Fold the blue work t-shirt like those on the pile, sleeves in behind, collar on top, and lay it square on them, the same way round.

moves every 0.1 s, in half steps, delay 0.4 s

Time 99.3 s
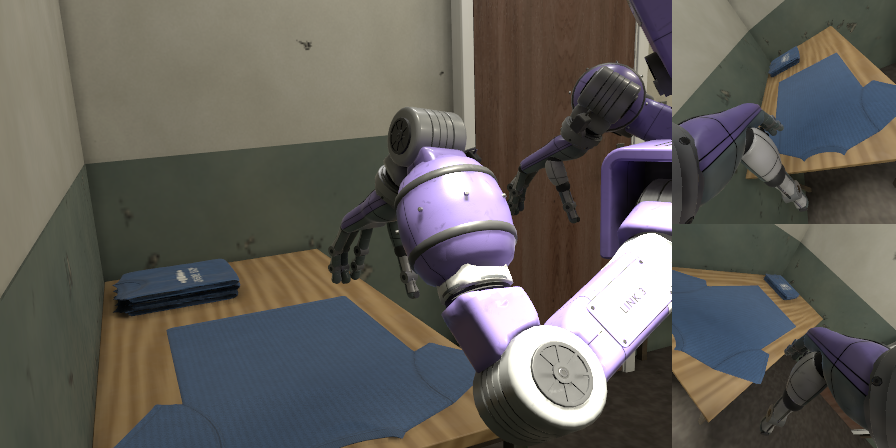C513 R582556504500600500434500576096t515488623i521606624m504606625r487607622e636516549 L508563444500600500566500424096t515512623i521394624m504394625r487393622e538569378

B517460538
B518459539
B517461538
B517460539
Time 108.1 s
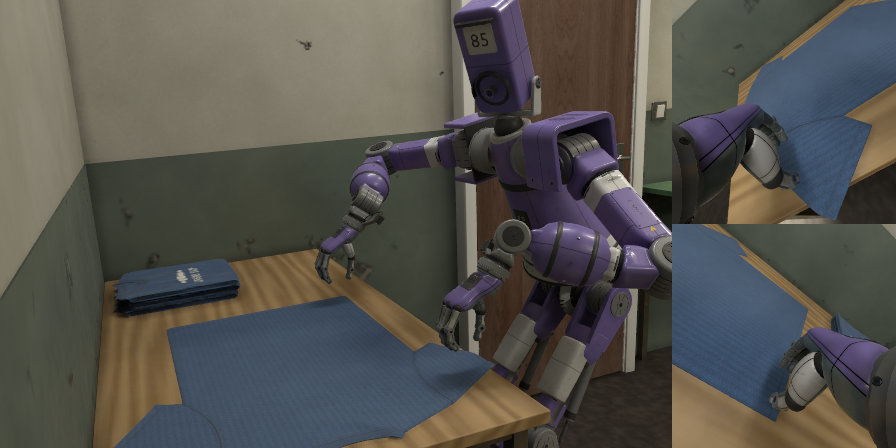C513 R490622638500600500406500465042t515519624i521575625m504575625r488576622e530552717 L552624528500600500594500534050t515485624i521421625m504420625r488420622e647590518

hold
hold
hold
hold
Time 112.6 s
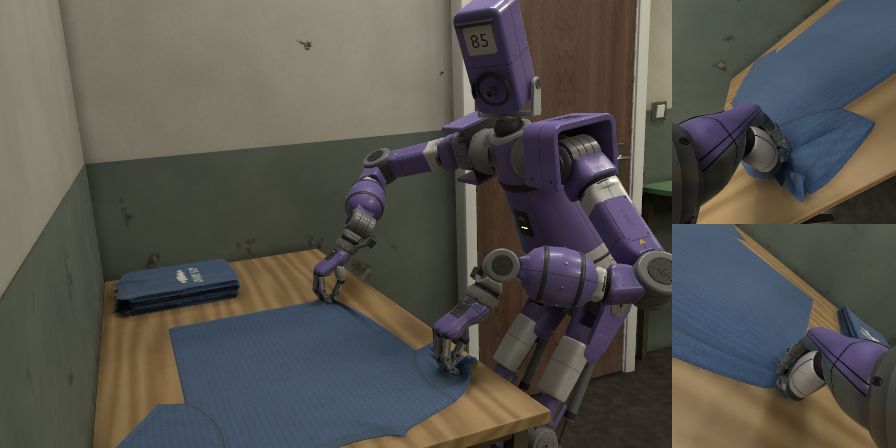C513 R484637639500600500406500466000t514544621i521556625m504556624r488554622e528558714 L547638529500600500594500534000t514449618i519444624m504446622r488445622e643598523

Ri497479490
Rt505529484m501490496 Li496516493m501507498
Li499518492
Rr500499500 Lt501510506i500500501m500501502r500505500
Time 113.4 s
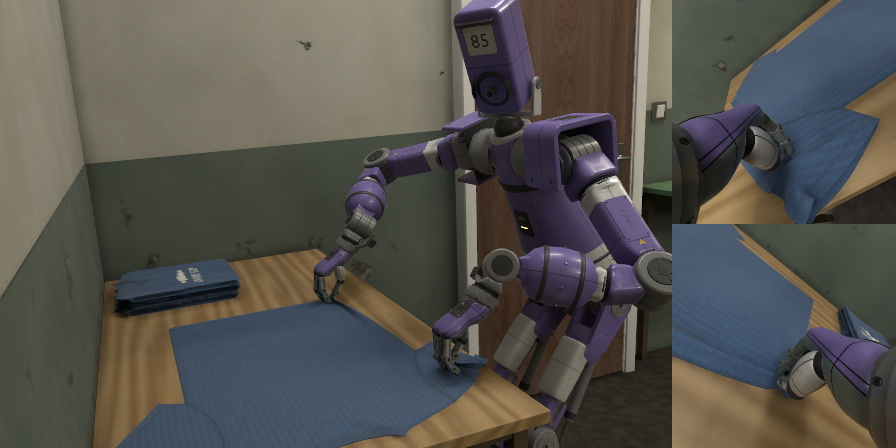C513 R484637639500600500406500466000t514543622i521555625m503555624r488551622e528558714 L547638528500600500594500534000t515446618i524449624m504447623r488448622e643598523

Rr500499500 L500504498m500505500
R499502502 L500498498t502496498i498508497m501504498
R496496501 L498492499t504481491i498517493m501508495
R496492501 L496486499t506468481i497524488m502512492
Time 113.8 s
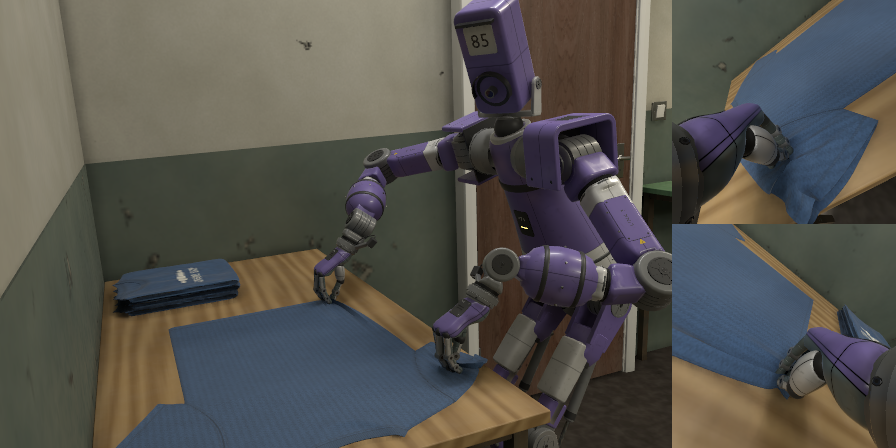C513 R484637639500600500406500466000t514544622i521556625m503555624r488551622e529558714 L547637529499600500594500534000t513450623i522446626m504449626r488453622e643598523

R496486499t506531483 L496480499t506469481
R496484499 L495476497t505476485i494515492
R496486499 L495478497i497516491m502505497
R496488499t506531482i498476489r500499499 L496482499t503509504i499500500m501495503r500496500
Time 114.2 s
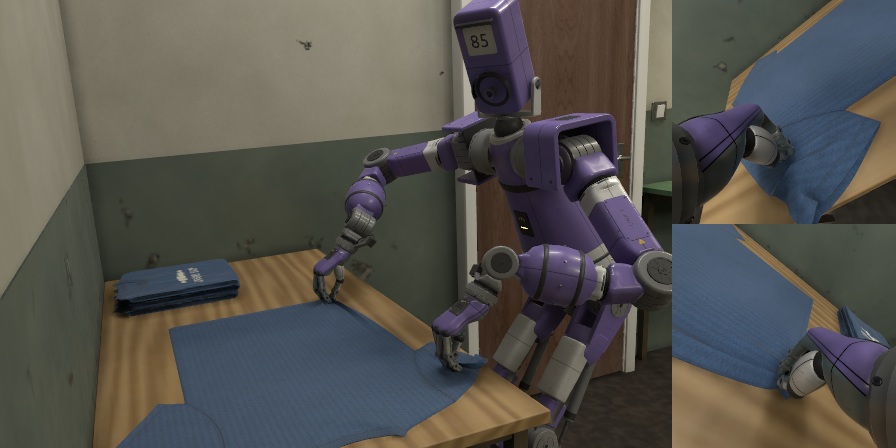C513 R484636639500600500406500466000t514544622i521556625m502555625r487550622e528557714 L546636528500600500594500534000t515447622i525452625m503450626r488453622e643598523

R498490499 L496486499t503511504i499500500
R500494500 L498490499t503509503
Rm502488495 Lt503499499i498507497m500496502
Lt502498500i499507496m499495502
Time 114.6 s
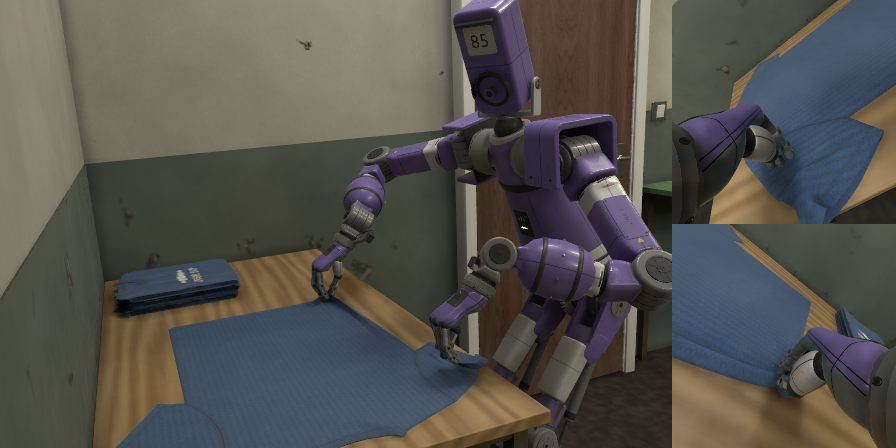C513 R483633639500600500406500466000t514544622i521556626m502555625r487550622e528556714 L545631528500600500594500534000t513439618i521454623m504458621r488453622e641597521

Rr500499500 Lt501504503i500503497m499493503
Rt506532482i497476488 Lt500511506i501498498m498491504
Lt500514506i501496499m498491504
Lt499515506i501498499m498491504r500499500
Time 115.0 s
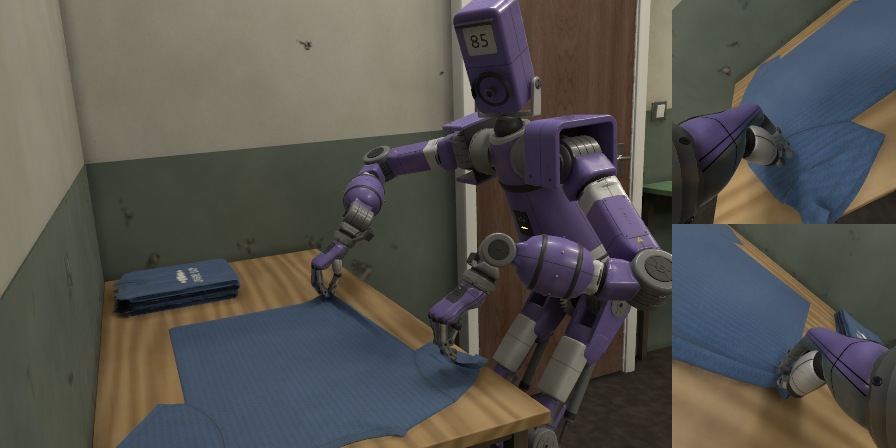C513 R483632639500600500406500466000t514544622i522555626m503554625r487549621e528556714 L545629528500600500594500534000t514442618i521454624m505459620r488449622e640596520

Lt499526507i502491502m497484505r499489502
L504502499t497542508i504471505m498463507r499473503
L506502499t495555506i503455503m498454504r500464500
L506500499t497548505i502459502m499465501r499470498
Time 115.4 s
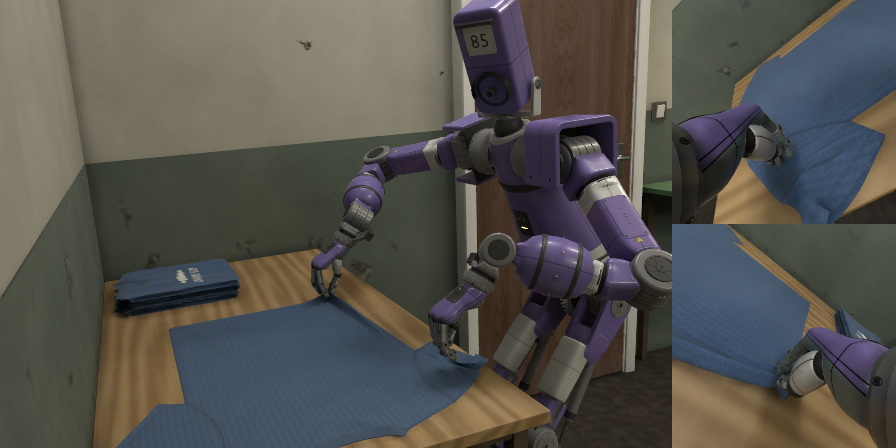C513 R483632639500600500406500466000t514544622i522555626m503554625r487548621e528556714 L545630528500600500594500534000t514440619i523453621m504456620r488449622e640596520

L506500499t501528499i500477499m501480498r501483497
L506500499t503513499i497492499m502492499r501492498
L508500498t503506499
L508502498i497500500
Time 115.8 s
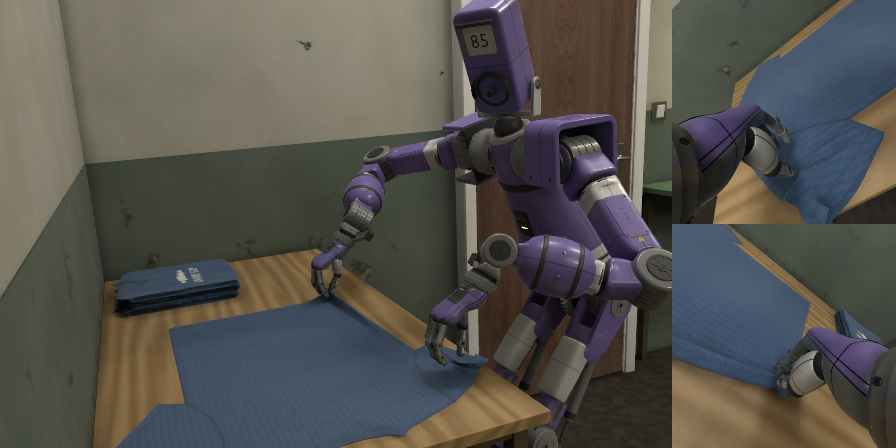C513 R483632639500600500406500466000t514544622i522555626m503554625r487548621e528556714 L546630527500600500594500534061t510489627i526413625m501413625r487413623e641596520

L508502498t501500499r500499500
L507502496m500500501
L507502496i499501501
L506504499t501500500
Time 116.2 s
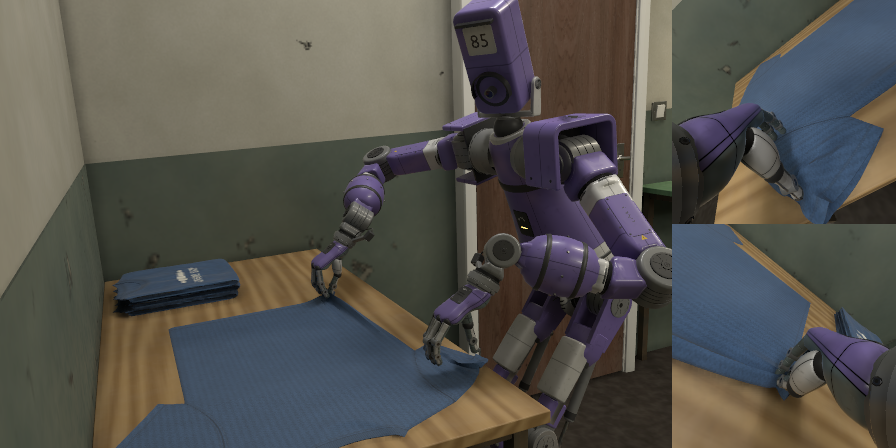C513 R483632639500600500406500466000t514544622i522555626m503554625r487548621e528556714 L547630527500600500594500534081t513501626i523405624m503405624r488406621e643595520

L506504499t502500500i499501501m501501500
L506504499
L506502499
L504502499
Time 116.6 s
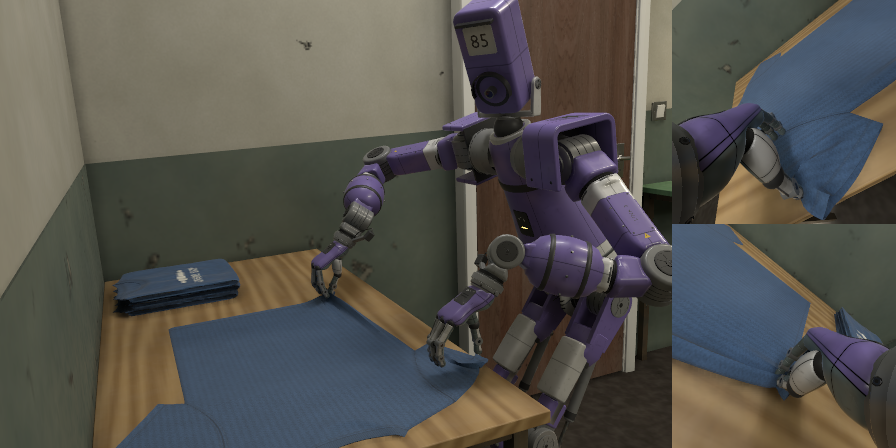C513 R483632639500600500406500466000t514544622i522555626m503554625r487548621e528556714 L549630526500600500594500534081t513501625i522405625m503405625r488405621e645594520

L504504499
L504504499
L504504499
L504504499
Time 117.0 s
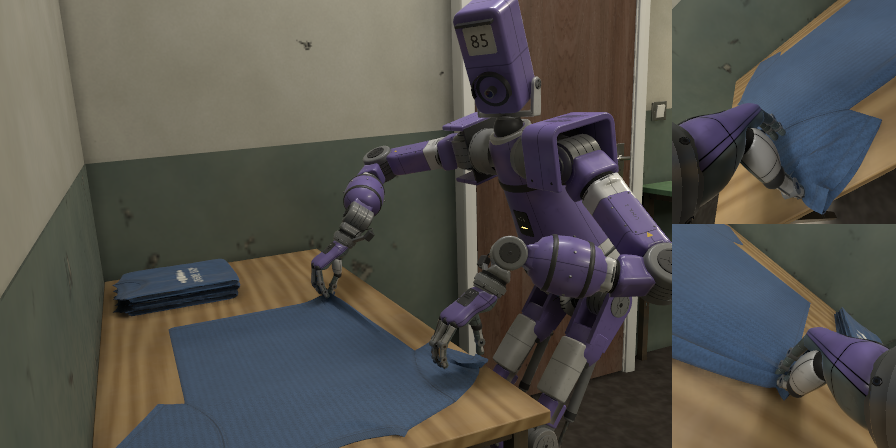C513 R483632639500600500406500466000t514544622i522555626m503554625r487548621e528556714 L550631526500600500594500534080t515501625i521406626m504405625r488405621e646594520

L502504500
L502504500
hold
L500502500
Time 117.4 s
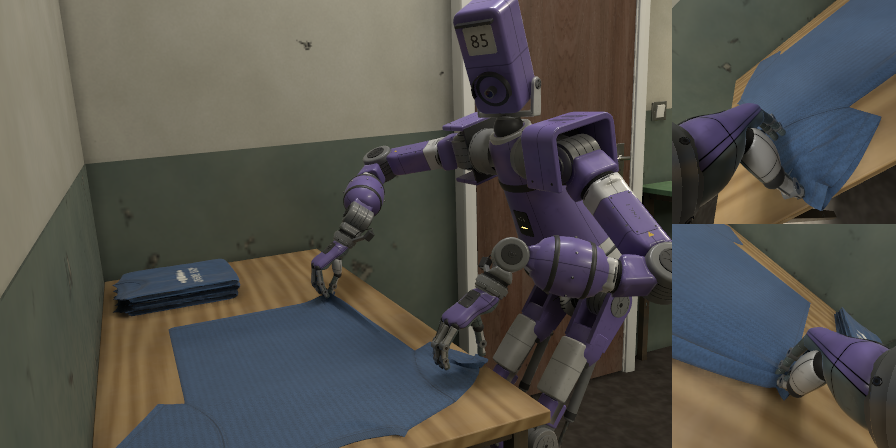C513 R483632639500600500406500466000t514544622i522555626m503554625r487548621e528556714 L551632526500600500594500534080t515501625i521406626m504405625r488405621e647593520

L500504502
L500508502
L500510500
L500510500
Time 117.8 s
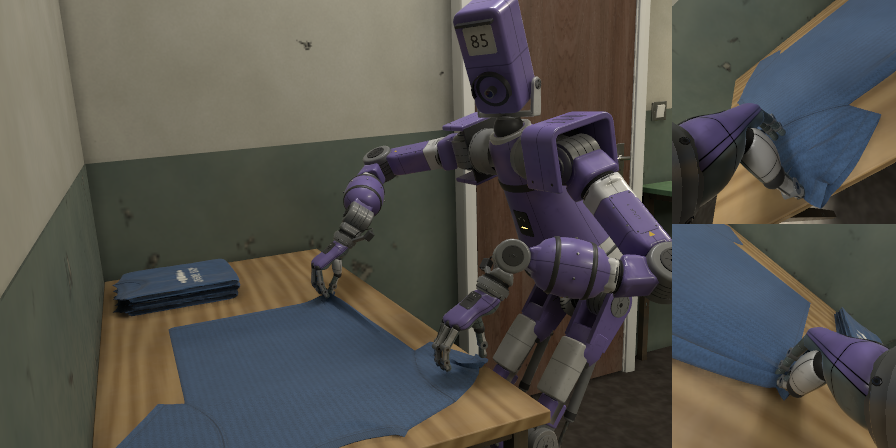C513 R483632639500600500406500466000t514544622i522555626m503554625r487548621e528556714 L551632526500600500594500534080t515501625i521406626m504405625r488405621e648593520

L500510500
L500512500
L500512500
L500512500
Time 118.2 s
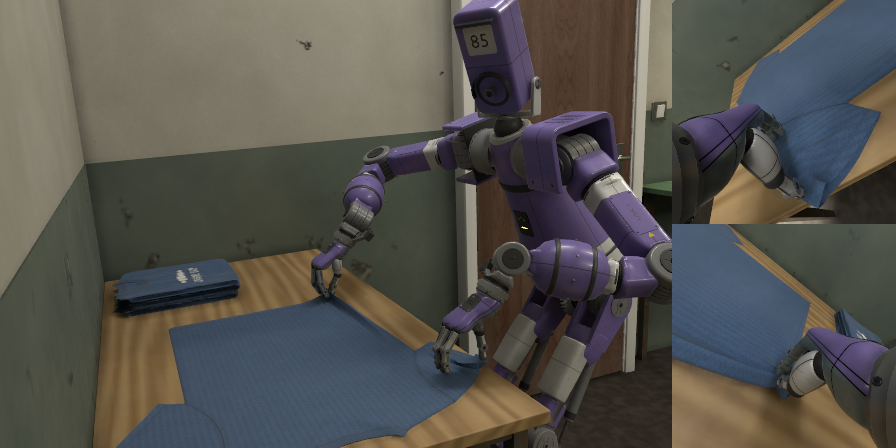C513 R483632639500600500406500466000t514544622i522555626m503554625r487548621e528556714 L551634526500600500594500534080t515501625i521406626m504405625r488405621e648594521

L500510500
L500506500r500502500
L500506500t500494500i500503500m500502500r500506500
Lt500489501i499506501m500504500
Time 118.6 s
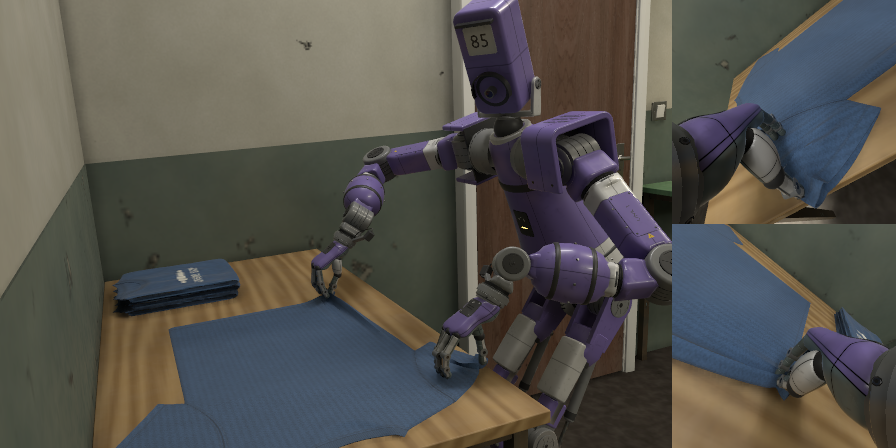C513 R483632639500600500406500466000t514544622i522555626m503554625r487548621e528556714 L551637526500600500594500534080t515501625i521406626m504405625r488405621e648595522

Lt500486501i499508501m500505500
Lt500491500i500505500r500503500
L502506500t500496500i500502499
Lt500500499r500503500
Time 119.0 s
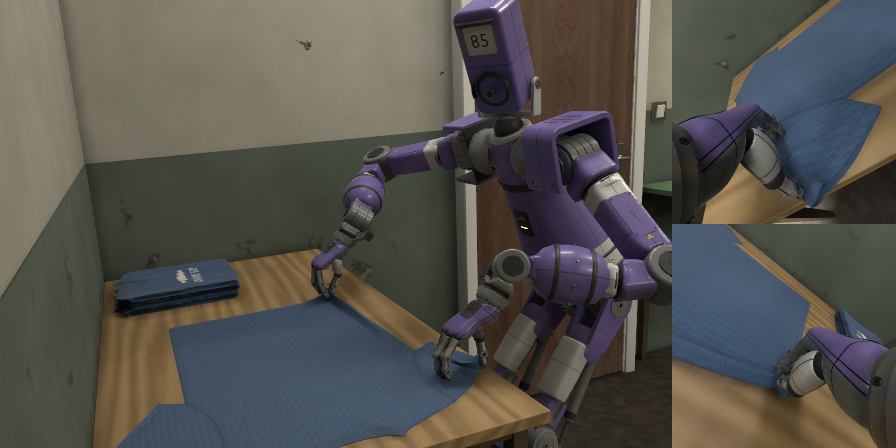C513 R483632639500600500406500466000t514544622i522555626m503554625r487548621e528556714 L551637526500600500594500534078t515500625i521407626m504406625r488409621e648595522

Li500502500m500503500r500504500
Lr500504500
L500506500i500501500m500502500r500501500
L498506499t500501500i500499500m500501500r500497500
L496504499t500502500i500498500m500499501r500494500
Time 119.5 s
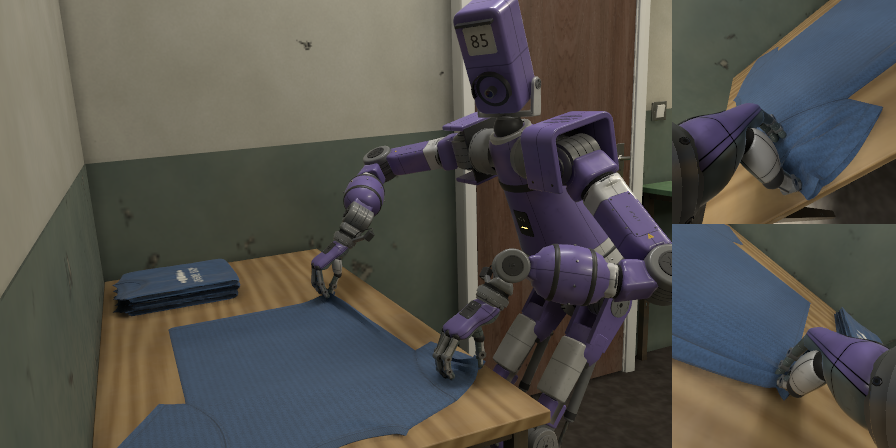C513 R483632639500600500406500466000t514544622i522555626m503554625r487548621e528556714 L551637526500600500594500534067t515493625i521412625m504410625r488414621e648595522

L496504499t500499500i500501500m500501501r500497500
L495504497t500495500i500502500r500505500
L495504497t501488500i500506500m500502500r500506500
L495506497t501478498i500511499m500505499r500505500
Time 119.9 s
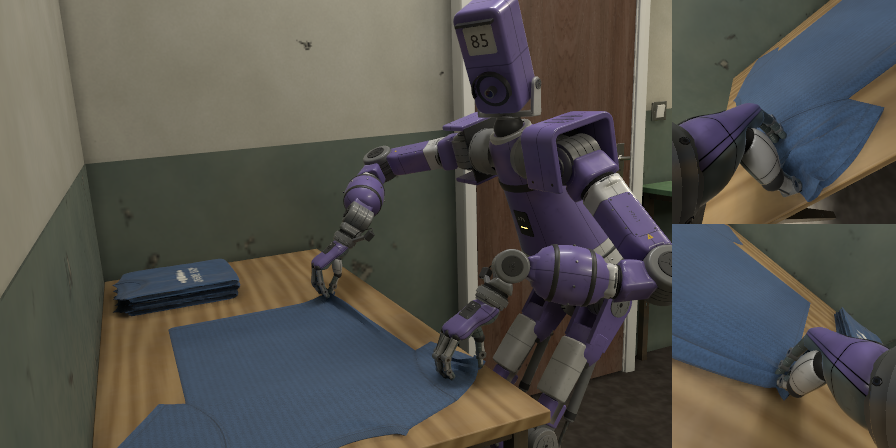C513 R483632639500600500406500466000t514544622i522555626m503554625r487548621e528556714 L551637526500600500594500534068t515495624i521413626m504412625r488414621e648595522

L493506498t502469495i500518498m500509499r500504500
L495506497t502472494i500517498m500511499r500506500
L495504497t501486497m500509500r500508500
L496504499t500500501i500504499m500504500r500505500
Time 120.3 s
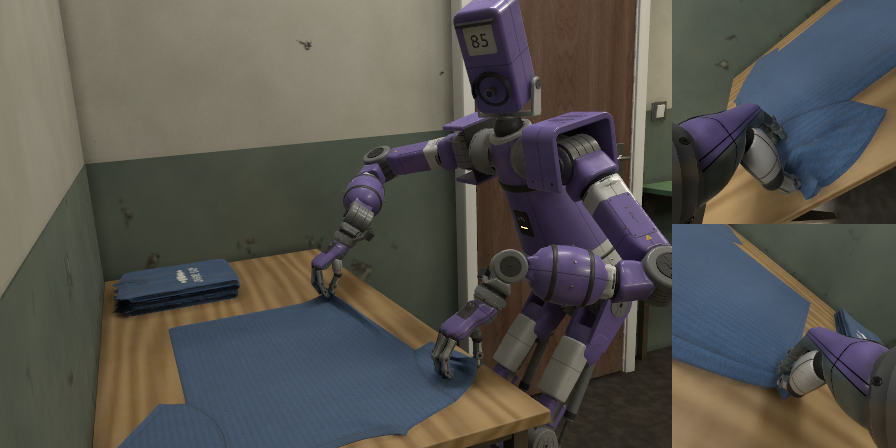C513 R483632639500600500406500466000t514544622i522555626m503554625r487548621e528556714 L550637526499600500594500534059t515489624i521416626m504415625r488417621e647596522

L496502499t499512504i500498501m500501501
L496502499t498520504i500491501m500496501r500498500
L496502499t499514503i500495502m499500502r500501500
L495504497t499510501i500494501m499498501r500501500
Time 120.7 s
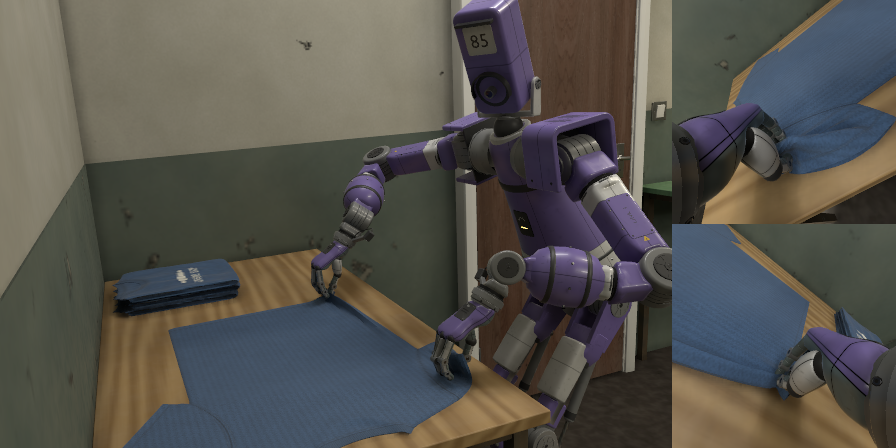C513 R483632639500600500406500466000t514544622i522555626m503554625r487548621e528556714 L548638525499600500594501534016t517461619i521432624m505427624r488424621e646596522

L495504497t500502501i500499501m500500501
L495504497t500498500i500500501r500505500
L495504497t500490499i500504500m500502500r500506500
L495506497t501479495i500510498m500505499
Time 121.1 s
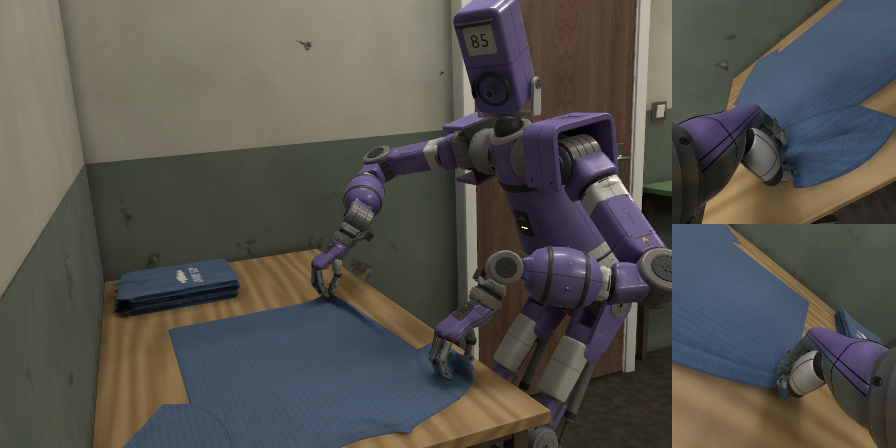C513 R483632639500600500406500466000t514544622i522555626m503554625r487548621e528556714 L547637525499600500594501534036t515478624i521427625m504427625r488425621e644597522

L495506497t503469489i499516495m500509497r500503500
L496504499t503470487i499518494m500510497r500503500
L496502499t502483493i500512496m500508498r500504500
Lt501494498i500507498m500503500r500504500
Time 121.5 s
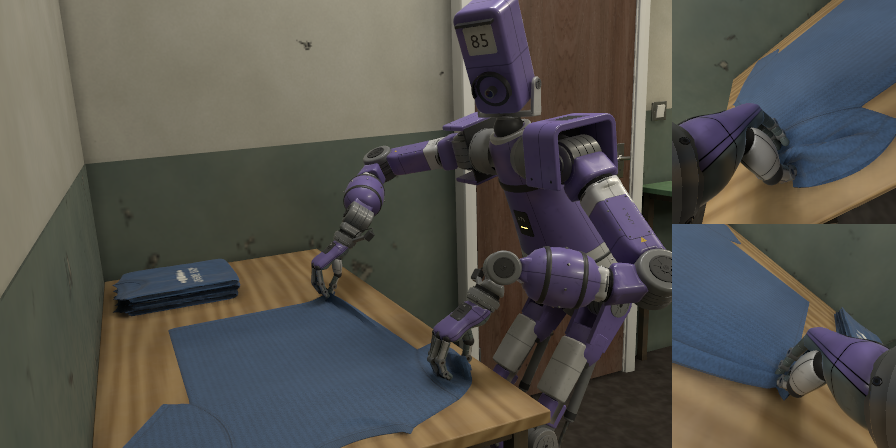C513 R483632639500600500406500466000t514544622i522555626m503554625r487548621e528556714 L546637524499600500594501534029t515473624i521430625m504428625r488430621e643597522

Lt500499501i500506499m500501501r500504500
Lt499503503i500503500m500499502r500504500
Lt499506504i500502501
Lt499507503i500501501r500503500
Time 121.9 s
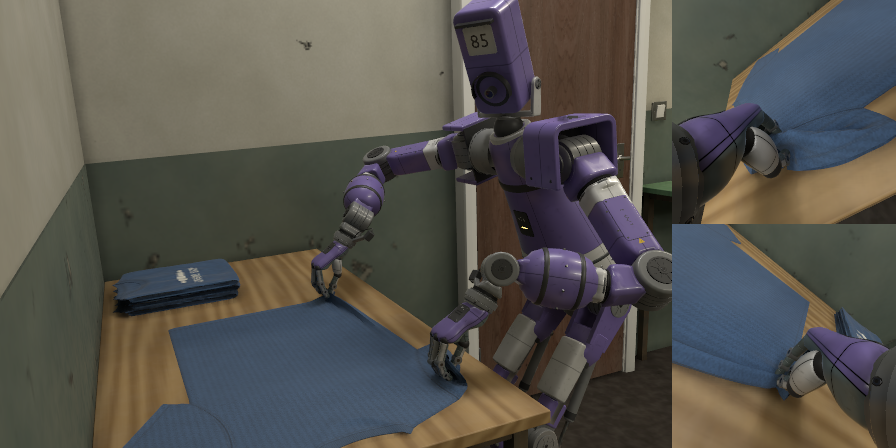C513 R483632639500600500406500466000t514544622i522555626m503554625r487548621e528556714 L545638524500600500594500534000t517453618i521439623m504438622r488435621e642597522

Li500500501r500503500
Lt500504501m500500501r500503500
L500504500t500503501i500499500
Lt500503501m500499501
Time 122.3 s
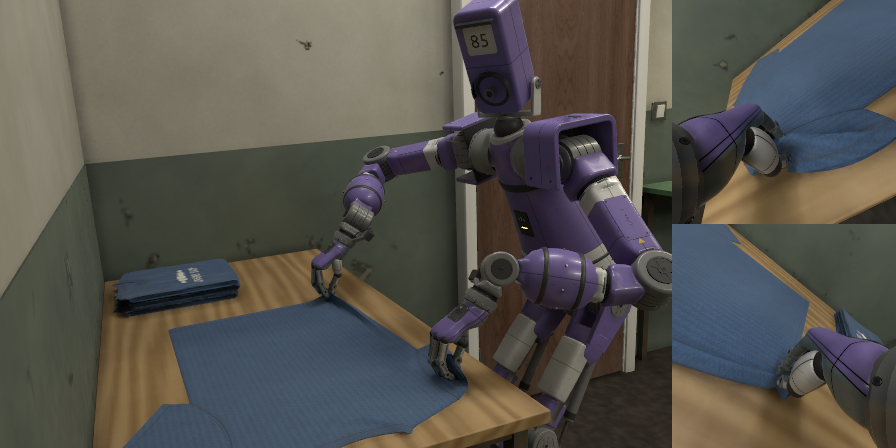C513 R483632639500600500406500466000t514544622i522555626m503554625r487548621e528556714 L545638524500600500594500534004t516458621i521440624m504438624r488439621e642597522

Lt500503501i500498501
hold
Lt500502501
hold
hold
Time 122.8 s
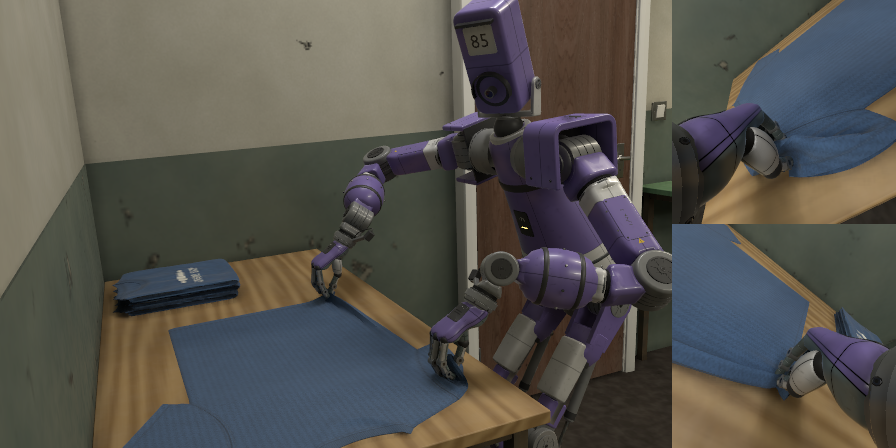C513 R483632639500600500406500466000t514544622i522555626m503554625r487548621e528556714 L545638524499600500594500534009t515463623i521440624m504439624r488442621e642597522

L498504499t500496499i500501500m500501500r500501500
Lt501489497i500505499m500503500
L498504499t502482493i500508497m500505498
Lt502484494i500508497m500505499r500501500
L500502500t501486494i499508497
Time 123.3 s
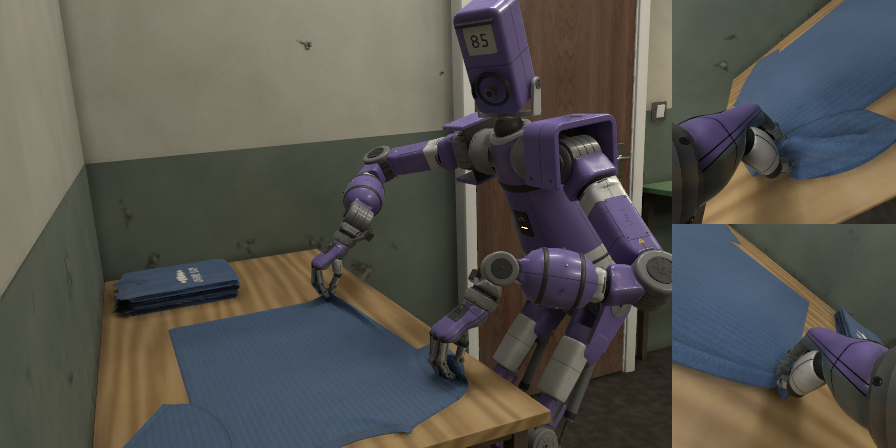C513 R483632639500600500406500466000t514544622i522555626m503554625r487548621e528556714 L545637524499600500594500534011t515465624i521440625m504438624r488442621e642597522

L500500500
L498494499r500501500
L495486497t502486494i500509497m500503499
L491478498
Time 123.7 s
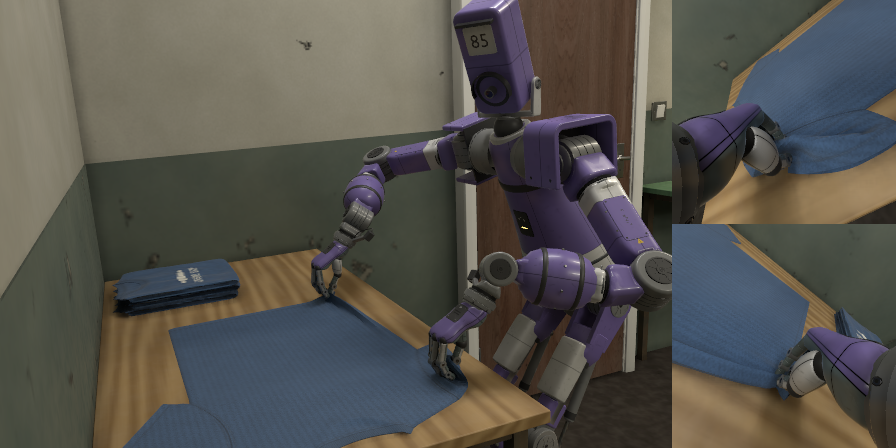C513 R483632639500600500406500466000t514544622i522555626m503554625r487548621e528556714 L544638524500600500594500534000t516458622i521443624m504443624r488444621e641597522

L491474498r500501500
L491472496i500510497
L491472496
L493476498t501486494
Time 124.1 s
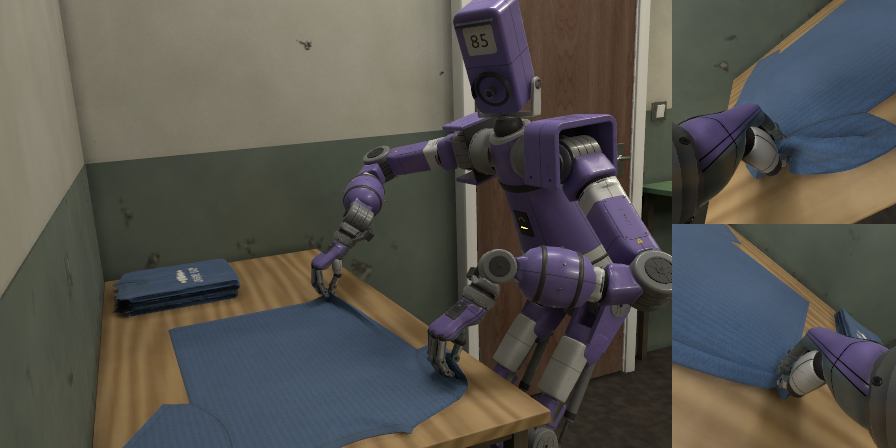C513 R483632639500600500406500466000t514544622i522555626m503554625r487548621e528556714 L544636523500600500594500534000t516457622i521442624m504443624r488445621e641597521

L495480497m500502499r500501500
L496490499
L498496500i499511496
hold
